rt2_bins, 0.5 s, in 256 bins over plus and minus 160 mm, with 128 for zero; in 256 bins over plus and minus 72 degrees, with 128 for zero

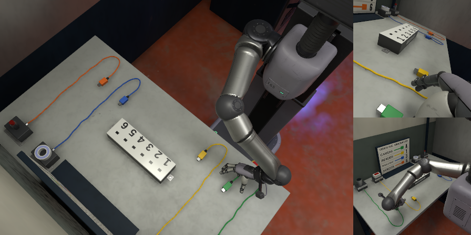R 432 88 58, 44 -5 -90, -11 -99 0, 81, tips 13 -11 103, 20 89 104, 6 90 105, -8 34 56. Base. Camera 812 52 1281, -33 -22 -92, -66 75 6

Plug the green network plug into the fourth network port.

0 129 128 123 128 128 128 20 128 134 129 128 120 129 128 122 128 128 128 128 128 128 128
